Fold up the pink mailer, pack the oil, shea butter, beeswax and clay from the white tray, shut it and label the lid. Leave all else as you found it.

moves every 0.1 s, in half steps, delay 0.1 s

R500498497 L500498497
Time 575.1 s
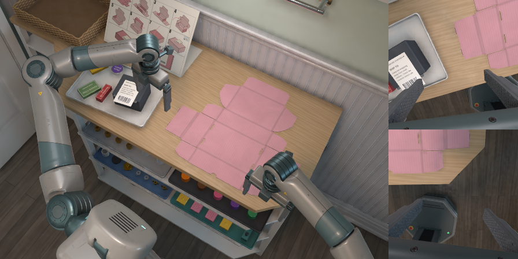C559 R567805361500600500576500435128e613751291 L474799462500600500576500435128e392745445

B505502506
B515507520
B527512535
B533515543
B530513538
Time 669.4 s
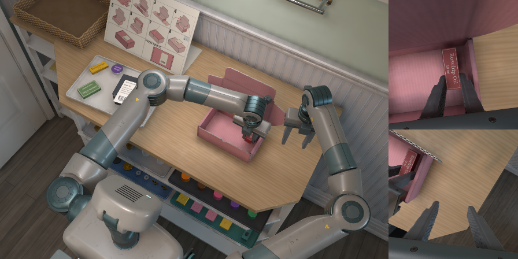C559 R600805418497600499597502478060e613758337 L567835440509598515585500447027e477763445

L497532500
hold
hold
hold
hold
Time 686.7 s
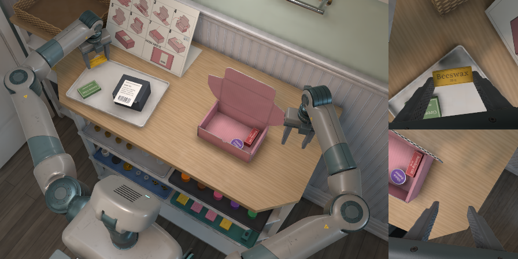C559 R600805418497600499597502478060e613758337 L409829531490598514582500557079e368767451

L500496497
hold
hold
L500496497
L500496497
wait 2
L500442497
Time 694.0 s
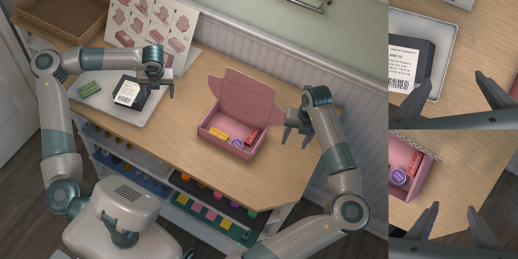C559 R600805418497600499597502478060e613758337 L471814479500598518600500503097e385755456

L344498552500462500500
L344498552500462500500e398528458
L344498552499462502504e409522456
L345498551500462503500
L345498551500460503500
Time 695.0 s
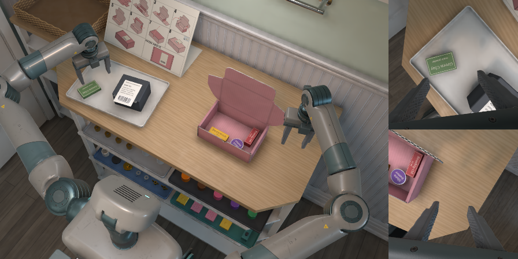C559 R600805418497600499597502478060e613758337 L407816502491599514583500555102e349767438

hold
hold
hold
hold
hold
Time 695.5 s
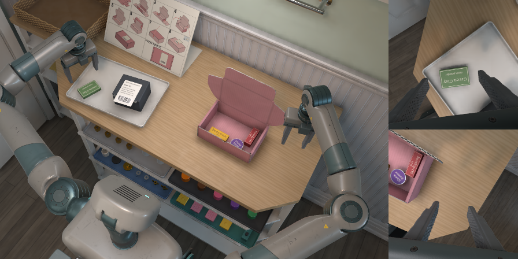C559 R600805418497600499597502478060e613758337 L400818505489598514580500560104e348768437

hold
L501498498
hold
L504496498
hold
hold
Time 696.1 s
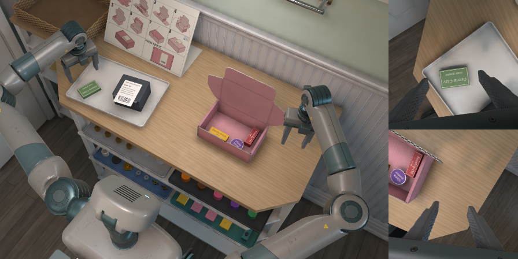C559 R600805418497600499597502478060e613758337 L400818505489598514580500560104e348768438

hold
L508538489e497504498
L511578484e492512494
L510610482
L505610489
L503586492
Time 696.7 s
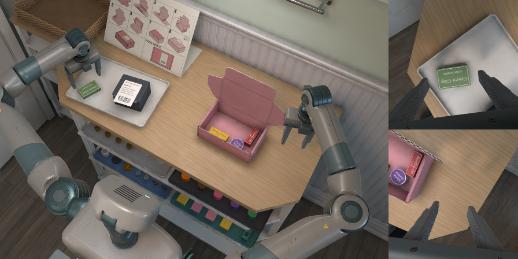C559 R600805418497600499597502478060e613758337 L402830504489598514580501560104e347771437

L501556496501500498495
L501526496
L498510496501500498480
L498500496
hold
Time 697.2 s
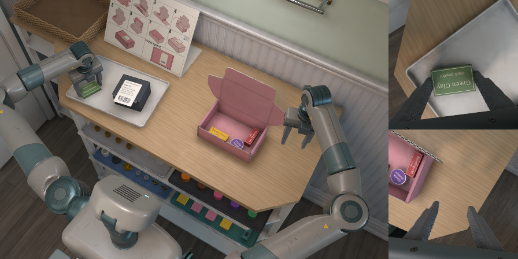C559 R600805418497600499597502478060e613758337 L402840503489598514580500560084e346773436

hold
L500492497500500500494
L500454497
L500418497
L502420497
L502450497
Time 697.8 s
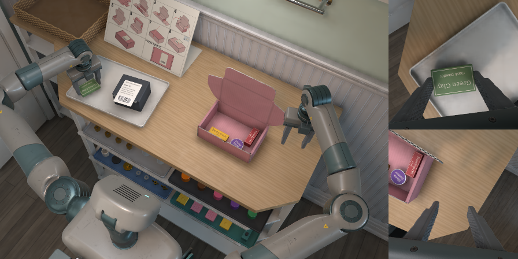C559 R600805419497600499597502478060e613758337 L402833503490598514580500560084e346771436

hold
hold
L500496497
hold
L501468496
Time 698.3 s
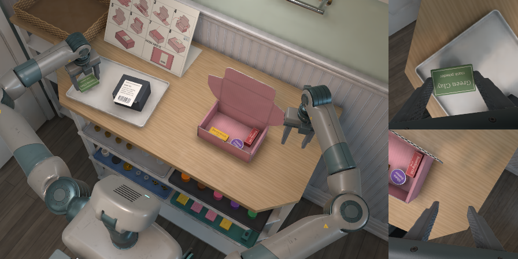C559 R600805419497600499597502478060e613758337 L402829503489598514580500560084e346771436

L501418498
L526394491500506500500
L567410474500516500500e536458525
L609450459499528502500
L640478449499534502500
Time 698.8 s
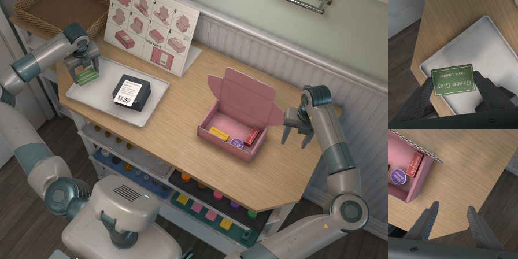C559 R600805418497600499597502478060e613758337 L408815501490598515583500556084e350765439

L653492445500538500500
L657496443500538500500
L655498442500540497500
L656498441498540499500e595468549
L658498442500540497500e602468546
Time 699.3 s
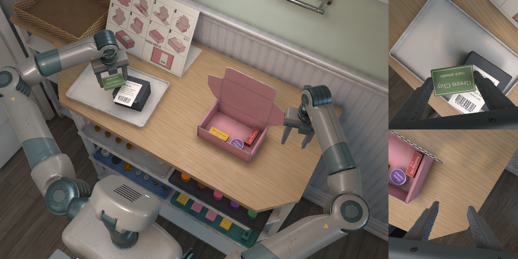C559 R600805418497600499597502478060e613758337 L439813490494598517595501532084e367760449

L658498442500540500500e610466545
L658498442501540498500e615472541
L658498442498538499500
L656498441498538499500
L658498442498538499500
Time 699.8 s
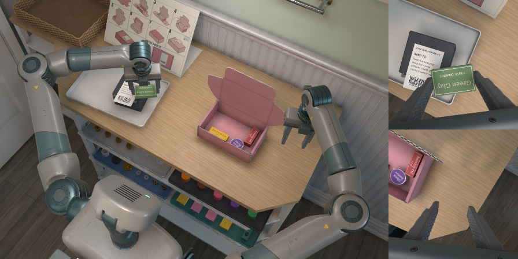C559 R600805418497600499597502478060e613758337 L472813479498598518600501504084e391753458

L657496443501540498500e634484521
L655496442501540498500e639486514
L655498442501540498500e639488507
L656498441500540497500e641496501
L657500443500538497500e644498493
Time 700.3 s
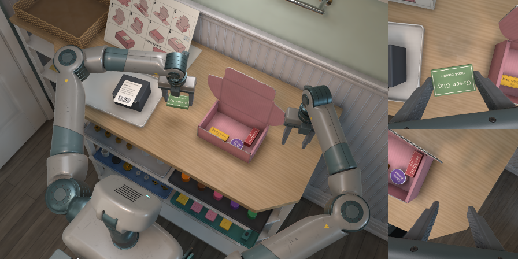C559 R600805418497600499597502478060e613758337 L504813467503598517597501476084e420750460

L657504446500536497500e647504485
L656508451501534498500e647508478
L657510453501534498500e648514469
L637518464501528498500e627518469
L600536479501518498500e594530478
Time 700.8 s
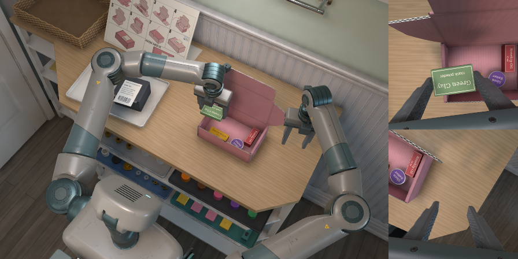C559 R600805418497600499597502478060e613758337 L537815457508599515587501452084e450751455

L556556497
L523574509
L506580516
L500578517
L498570513
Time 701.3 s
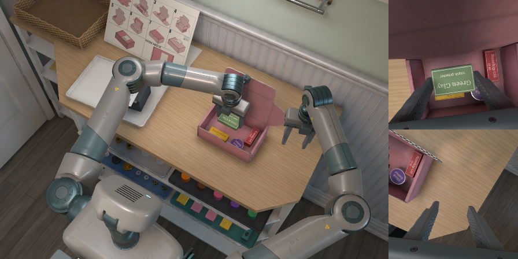C559 R600805418497600499597502478060e613758337 L548828456509598515585500447084e457759455

L498560506
L496548502
L497536500
L497522500
L498510499
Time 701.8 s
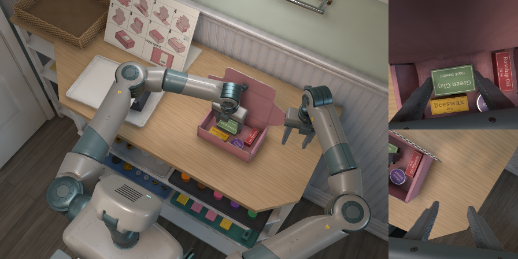C559 R600805418497600499597503478060e614758337 L548840458509598515585500447084e457766456

hold
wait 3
L496500499
L493500500
hold
hold
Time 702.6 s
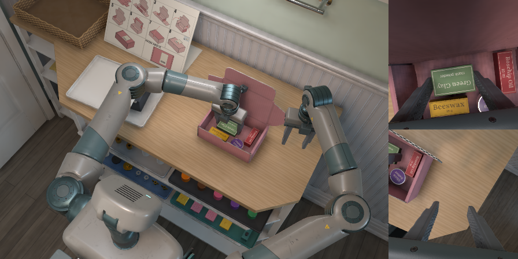C559 R600805418497600499597503478060e614758337 L548840458509598515585500447084e457766456

hold
R490468522511490491500 L496500499500500500510
R484438545523482482500 L498494499500500500506
R475410563531474473500 L497460500
R472404568533472470500 L497416498
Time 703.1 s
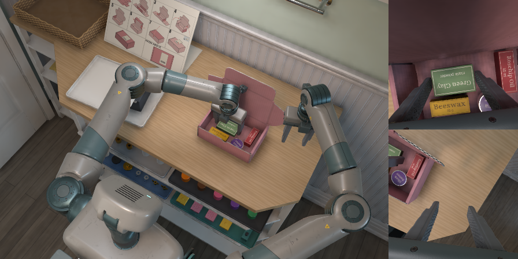C559 R599800422503600506599498484060e612754338 L548841458509598515585501447090e457765456

R470410574532470471500 L490374486
R470422579531470473500 L480354479501502498488
R468450592526468474500 L460354494507516500500
R467474596522470476500 L438364523514530500487e436426501
R473492574513478482500 L423374544519542501500e416432505
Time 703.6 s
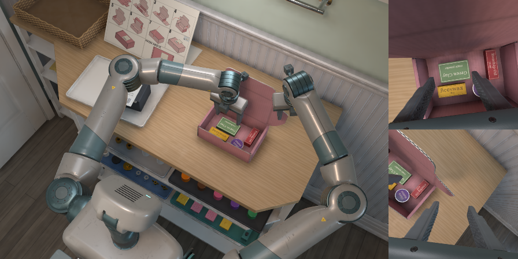C559 R593784439518594529598480503060e606747345 L544815456510598517582501443066e451750455

R484498540508488489500 L420380556522546500495
L435388569525552503500
L456398584528556505500
L482412607530562509500
L501428618529562511500
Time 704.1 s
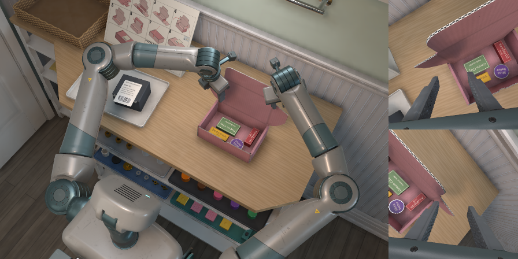C559 R591784446522591535596473509060e605747347 L531791470518594529557514419060e434740456

L505452591521546508500
R498498499 L505474549514526505500
hold
hold
hold
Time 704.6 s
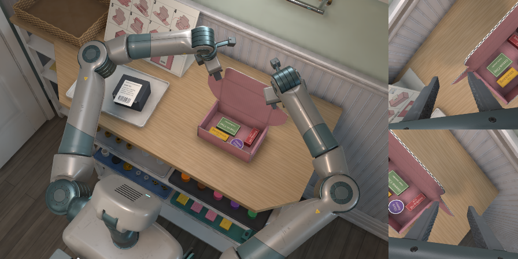C559 R591784447522591535596473509060e605747347 L532784485522591534534526410060e434740456

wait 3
R498498499 L500498497
hold
R500498500
hold
hold
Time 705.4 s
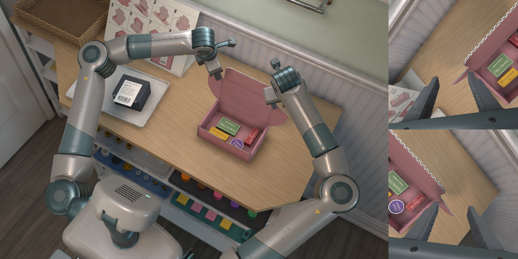C559 R591784447522591535596473509060e605747347 L532784485521591535534526410060e434740456

hold
R498548496 L498548496
R495592494500500500484 L496592495500500500484
R489596488 L491596484
R483560483499500502476 L489560473498500499469
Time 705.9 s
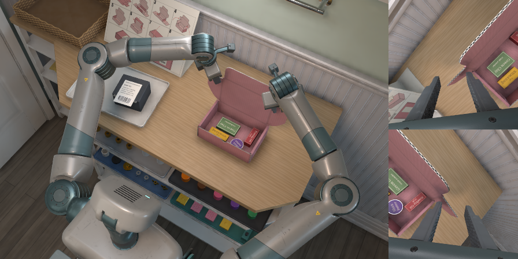C559 R591795446522591535596473509044e607753346 L531795484521591535534527410044e433745458

R472520478500504503500 L489520460497498498500
R464510478498508506490 L494522452491494499489
R466506489498516510500 L508522457487486498500
R469504495497524515496 L515522464481476496495e524502497
R472500498497534518500 L518518471480468493500
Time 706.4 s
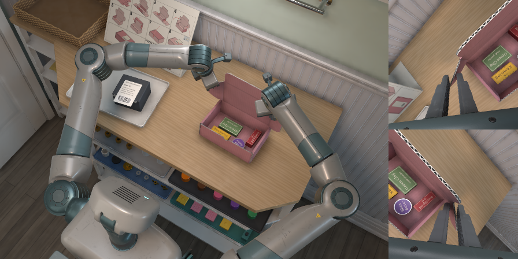C559 R585798442521592532597477502012e607754347 L529796477519592534541524412013e432745458

R474496499498538520497 L516512477479462492497
R476496503498542520500 L514508480480460491500
R479496505498544520500 L513506485477456491500
R478496504494556525500 L511500484474444492500
R474494506491566528500 L514496480470434494500
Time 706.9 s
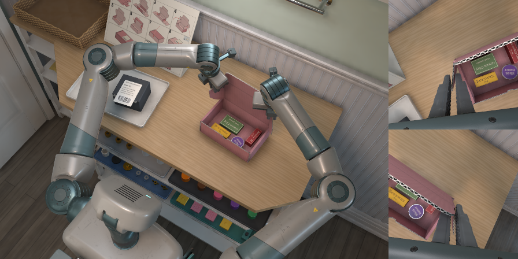C559 R581798443516596524596491472009e604753351 L532798474515596525567509426010e438745457

R475496507488568528500 L517496480470432498500
R477496508486562524490 L516496484472440502490
R484496506489544516500 L512498489481460503500
R490498500494526508500 L504500491489478502500
R485504487508508499500e511498484 L491508482506492495500
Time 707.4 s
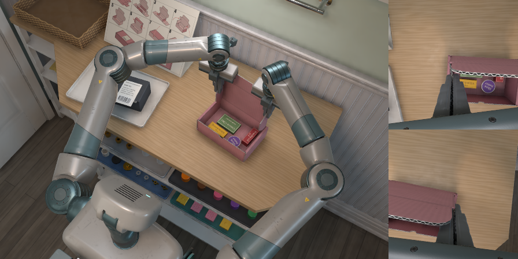C559 R578798444509599511579500438002e598753359 L535797471507599512590499456002e446744455

R479512471522500489500e535504456 L480516469521500488500
R471524458534496480500 L471528458535504481500
R468536448543498476500 L468536451542504475500
R466546447546498476500 L468544448545502473500
R468556448545498478500 L469552449544502475500e454510510
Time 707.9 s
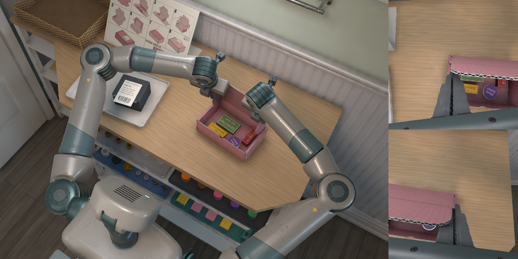C559 R573801437527589537579502438002e607753346 L530802464523590538590495456002e432744458

R472564453541498480500 L473558455542500475500
R474572460540496481500 L477564462542502475500
R480578466537496482500 L483566469540502477500
R484580474536496484500 L487564476540502477500
R488572482528496488500 L493554483531500483500
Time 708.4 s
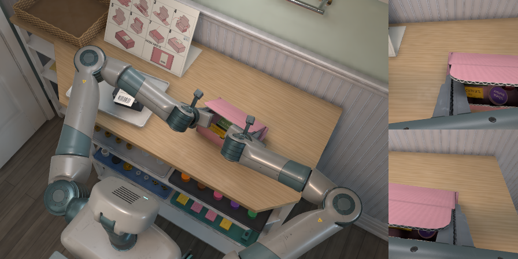C559 R569810430543563564580506440002e612763343 L525813456540566564588492453002e430751460

R491556489515496496500 L498534489518500491500
R493538493499496504514 L500516493507500497514
R495528497491496509500
hold
hold
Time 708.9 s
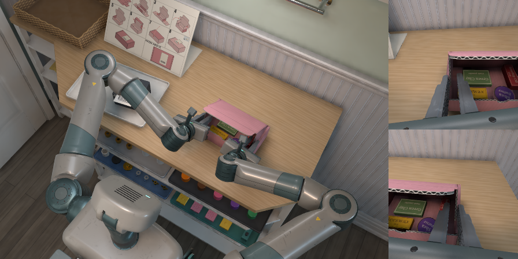C559 R568818429544558569581508442016e612770343 L525818455544558569587491452016e433756461

R487484481494500505500 L487486481494500505500
R468462451483500510500 L468464451485500511500
R460450435478500514500 L460452435478500514500
R464460446 L468460448
R482480470489500505500 L483480471491500506500
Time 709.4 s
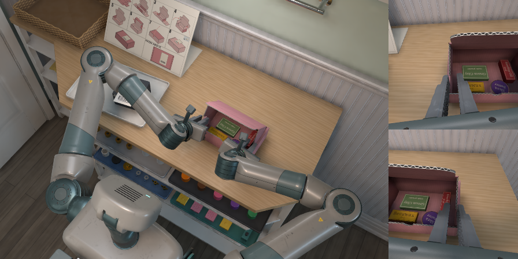C559 R563812421540566563581508441016e612763342 L520812447540566563588492453016e431749459

hold
L500500500
hold
R497496498500500500522 L494496501498500499497e491494499
R485478490493492495500 L475494522488506496500e421492506
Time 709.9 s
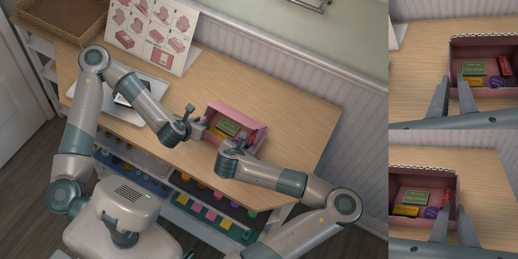C559 R562811420539568562580507441018e612762342 L520811446539568562588492453013e431748459

R470460484488484489500 L450494548473512493500e343510508
R456440476480478483522 L437498573458518490497e287536505
R442428472475474480500 L446504592449524486500
R441420476473470476517 L477512603443526484500
R449420493472466473500 L518522615439528482500
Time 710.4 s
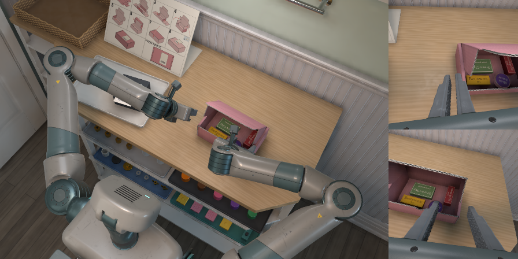C559 R554800416538572558588490454077e607748345 L510812461549579535581473447010e396754459

R458424515475464473515 L550528618440528480497
R469432537477466474500 L562532614445526481500
R473438552480466476514 L563532605449524482500
R477440562483466476500 L566536587453522484500
R477440564484466474500 L570542571456522486500e616596522
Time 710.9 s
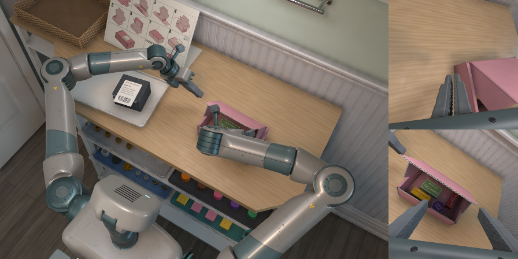C559 R546786423537574555593468481106e598736350 L521819485561579492566443451004e400769462

R478436567483464471514 L584556537458520487495
R477434572482462470500 L601574495459518489500
R479442561486466475500 L613582457465516490500
R486464537491478484500 L621578431471514492500
L621562411480510493500
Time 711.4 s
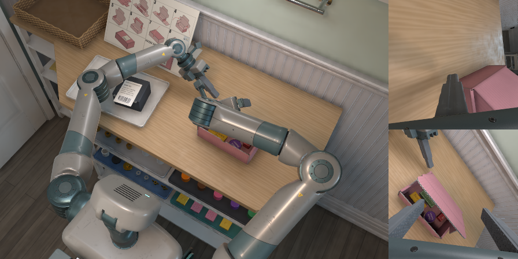C559 R542774437538575555587451508120e589728355 L541833485564567462555426462000e427788464

L619542395
L596522404
L557508435500500500500
hold
R498498499
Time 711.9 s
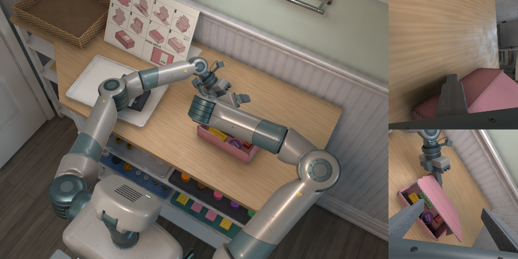C559 R542774437538574556586450509120e588728355 L559839470564564458553424464000e439793461

hold
hold
hold
hold
R501498496
L500496497
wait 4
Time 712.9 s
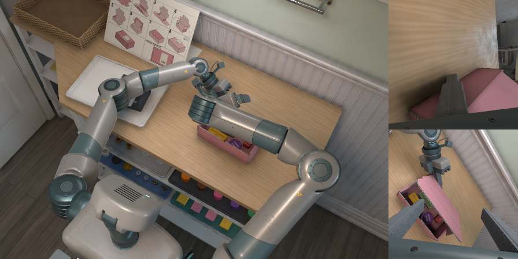C559 R542774437538574556586450509120e589728355 L559839470564564458553423464000e439793461

R511498515
R520498531500502500500
R524504536
R516512526
R508518510
R498524496
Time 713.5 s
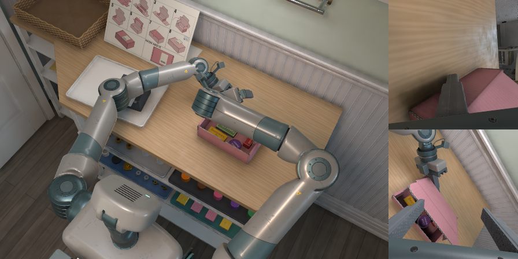C559 R545775443538574555586450508120e589730357 L559839470564564458553423464000e439793461

R491532484504500498500
R489544480508500496500
R489556480510500492500
R490566483514502490500 L501500496
R492580487512502489500
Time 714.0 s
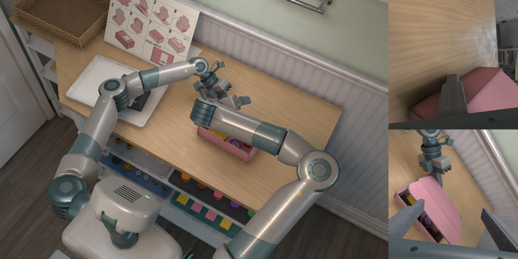C559 R543781439538572558585449507120e590733357 L559838470564564457553423464000e440793461

R494590491
R500586497503504495500
R502572501497504500500
R509558511490502508500
R513548519481502513500
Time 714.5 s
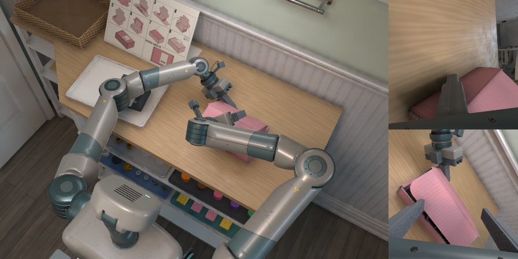C559 R542798438540570559584447505120e591742362 L559839470564564457553423464000e439793461

R519536525477500516500
R520530524477504518500
R519534508493522524500
R518542491508542530500
R515548486514542525500
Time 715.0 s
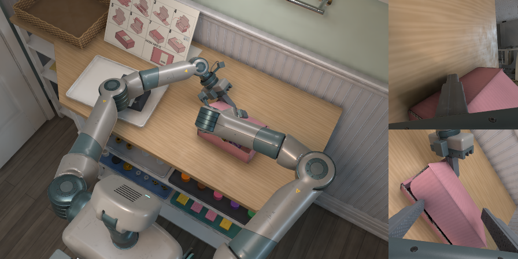C559 R545806442532582548591460507120e594748362 L559839470564564457553423464000e439793461

R511550488511530515500
R507546490509520509500
R504540488507518507500
R500534478511524512500
R498524472511530515500
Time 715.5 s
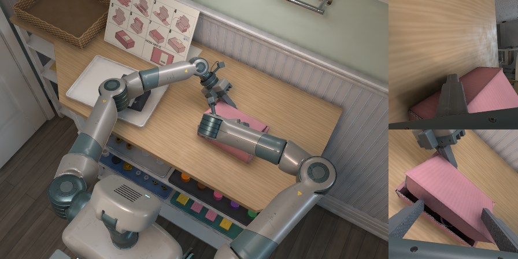C559 R546815439532582548595471486121e596755362 L559839470564564458553423464000e439793461

R496516475510526514500
hold
hold
hold
hold
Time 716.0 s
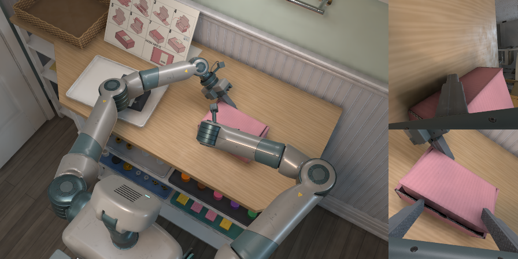C559 R545818435533582547594477475121e597757362 L559839470564564458553423464000e439793461

R495488482508514510500
R491478472512528518489
R494476498512546532500
R498488535506556541500
R501516547502546533500
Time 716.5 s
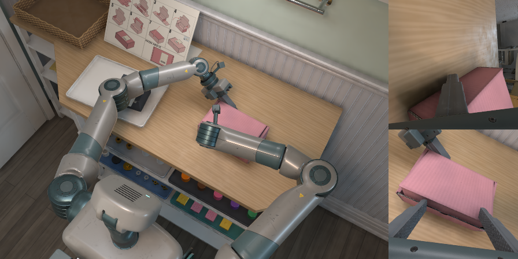C559 R544815433531583546591489459110e597758362 L559839470564564458553423464000e439793461

R506542536
R509554518503514507500
R509546509 L497492493
R501528498 L475462522e491478506
R501504498 L450426548e479454510
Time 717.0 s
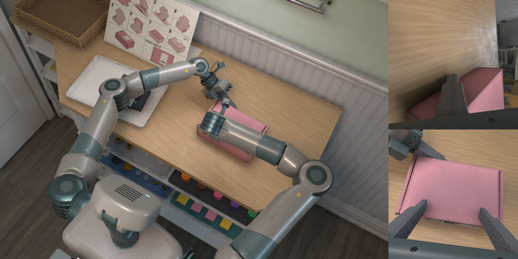C559 R545822439527587541584500445110e596765364 L559839470564564457553423464000e438793462

R501456498503502500500 L424396571
R506412499504506505485 L409384571500498500500
R520410499506520523500 L390390553499488502500
R536440498509534543486 L376400528497474505510
R550476498509546557500 L360422505496458509508
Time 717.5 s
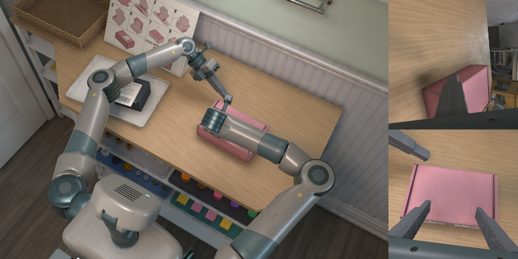C559 R546812439524588542580506440082e599760360 L542818482565564460555423466000e422780464

R556490500510550563486e560544432 L352438489494448508510
R558492501507552563500e554546433 L342462478493440507500
R556492500504552564487e549548437 L336480473491438506504e292470445
R556492500500552563500 L331494473489436502500e302478430
R555492502497554564486 L333498474488436499504
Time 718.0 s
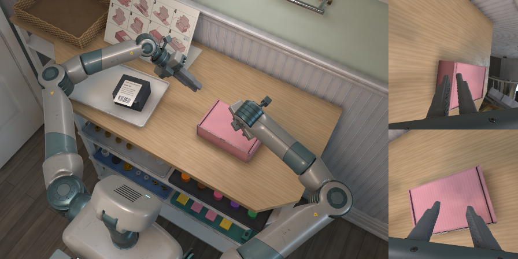C559 R557809440499591542543538418054e610770346 L510808481573567485567426494014e378773456

R558492501493554563500 L331500473488434496500
R556492500487552564487 L331498473489436492504
R556492500483550563500 L331498473488436489500
R555492502479550561486 L330500474488436486504
R555494502477550562500 L330504474487436484500
